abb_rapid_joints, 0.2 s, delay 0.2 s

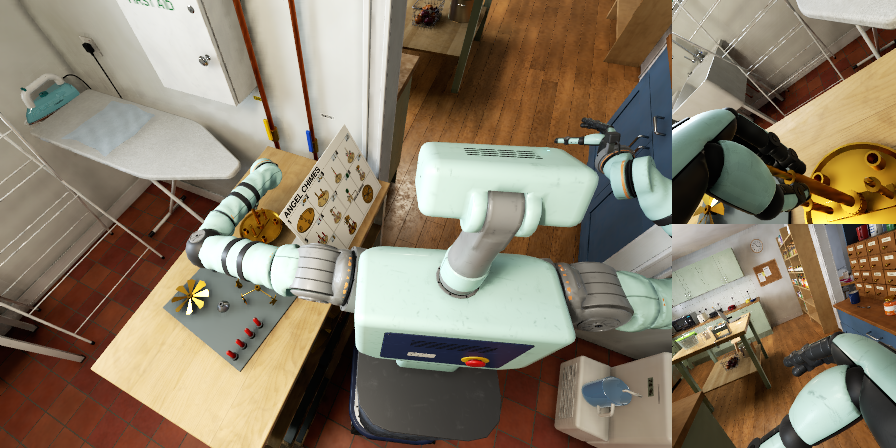R joints -3 85 21 138 -156 65 -64, 437 -323 1301, 71 60 -37, 65 -76 3, 81, tips 13 -10 103, 18 89 104, 3 90 105. L joints 18 75 -26 98 83 -121 154, 382 552 999, -1 0 -100, 5 -100 0, 5, tips 13 -27 104, 20 -46 106, 5 -45 105. Torso joints 373. Base. Camera -234 143 1871, 54 11 -83, 11 -99 -6
T_ROB_R: MoveAbsJ [-2.8,84.6,20.6,138.3,-156.4,64.8,-64.3], vmax, fine, tool0;
T_ROB_R: g_MoveTo 80.6;
T_ROB_R: Set_thumb [12.6,-10.3,103.3];
T_ROB_R: Set_index [17.8,89.0,104.3];
T_ROB_R: Set_middle [3.4,89.6,105.3];
T_ROB_L: MoveAbsJ [18.0,75.4,-26.2,98.3,82.5,-120.7,154.0], vmax, fine, tool0;
T_ROB_L: g_MoveTo 5.5;
T_ROB_L: Set_thumb [12.9,-27.2,103.9];
T_ROB_L: Set_index [20.4,-45.6,106.2];
T_ROB_L: Set_middle [4.9,-45.1,104.7];
Set_torso [373.2];
Set_base [0.0,0.0,0.0];

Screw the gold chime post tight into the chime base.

T_ROB_R: MoveAbsJ [-2.8,84.5,20.5,138.2,-156.4,64.8,-64.3], vmax, fine, tool0;
T_ROB_L: MoveAbsJ [-2.6,86.4,-15.7,106.1,62.3,-71.2,99.3], vmax, fine, tool0;
T_ROB_L: g_MoveTo 0.0;
T_ROB_L: Set_thumb [13.3,-33.7,102.8];
T_ROB_L: Set_index [19.4,-39.8,104.3];
T_ROB_L: Set_middle [4.9,-43.0,103.5];
Set_base [0.0,-0.1,0.0];
